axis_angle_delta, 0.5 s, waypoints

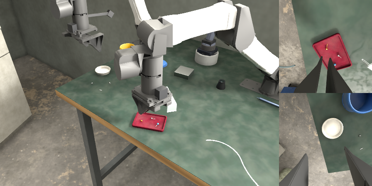R 400 -293 118, 2 -1 -100, -6 100 -1, 75. L 503 70 54, 6 6 -100, -98 17 -5, 14. Camera 912 453 518, -59 -56 -58, -69 73 -1

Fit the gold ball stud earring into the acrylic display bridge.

left position: 0.1 0.1 -0.6; rotation: 0.17 0.11 0.98 2.5
